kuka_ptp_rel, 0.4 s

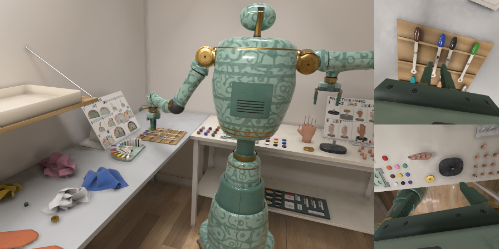R joints 13 95 -23 121 115 -91 57, 319 -439 292, 0 0 -100, 0 -100 0, 110. L joints -4 26 44 78 59 -111 78, 226 611 49, 1 2 -100, 100 -6 1, 21. Torso joints 446. Base. Camera -1342 18 654, 92 21 -32, 23 -97 2

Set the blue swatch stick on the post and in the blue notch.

R: PTP_REL {A1 0.01, A2 0.06, A3 -0.05, A4 -0.01, A5 -0.01, A6 0.09, A7 -0.06}
L: PTP_REL {A1 0.28, A2 0.07, A3 -1.56, A4 -4.09, A5 -2.54, A6 5.74, A7 -3.51}
